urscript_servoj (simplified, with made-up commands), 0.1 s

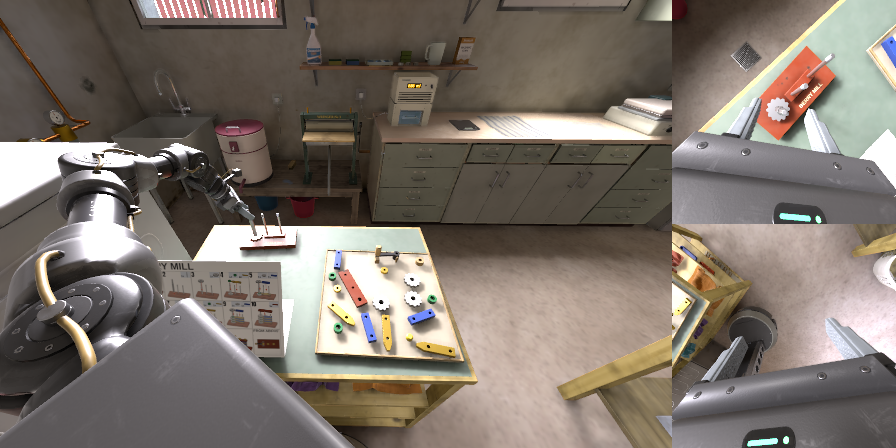R joints -27 134 18 109 -61 31 135, 450 -469 1166, 0 0 -100, 0 -100 0, 110. L joints 89 78 -110 58 -47 27 -121, 492 720 960, 44 -17 -88, -36 -93 0, 61. Torso joints 806. Base. Head 35 41. Camera 118 48 1510, 61 43 -66, 57 -82 0
right: servoj([-0.4674, 2.3443, 0.3228, 1.9020, -1.0653, 0.5434, 2.3576])
right: rq_move(0)
left: servoj([1.5522, 1.3589, -1.9224, 1.0198, -0.8254, 0.4700, -2.1073])
left: rq_move(113)
set_torso([0.806])
set_base([0.000, 0.000, 0.0000])
set_head([0.6112, 0.7240])

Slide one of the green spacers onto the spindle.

right: servoj([-0.4686, 2.3444, 0.3228, 1.8998, -1.0649, 0.5442, 2.3562])
left: servoj([1.6084, 1.3556, -1.8991, 1.0748, -0.8912, 0.4164, -2.0916])
set_base([0.000, 0.000, -0.0001])
